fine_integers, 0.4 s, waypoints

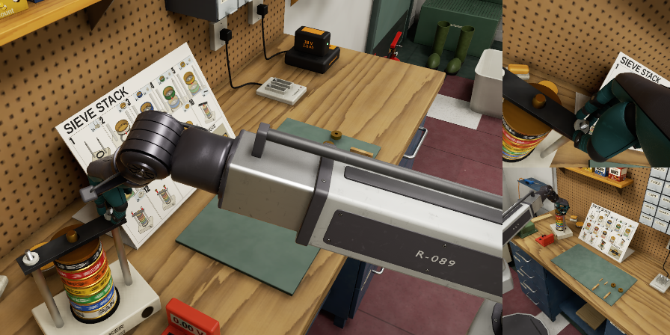R 685 229 232, 8 7 -99, 97 -22 6, 14, tips 15 34 122, 23 62 123, 6 63 123, -8 28 64, -17 31 57. Base. Camera 166 541 794, 46 -62 -64, -80 -60 0
68474,22915,23176,-24389,-19588,-1696,1402,1461,3353,12174,2343,6232,12280,560,6280,12268,-782,2839,6429,-1698,3115,5651,0,0,0

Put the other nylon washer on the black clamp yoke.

68479,22921,23183,-24388,-19587,-1698,1545,1471,3249,12173,2343,6332,12281,560,6380,12268,-772,2837,6354,-1652,3117,5722,1,-1,-1
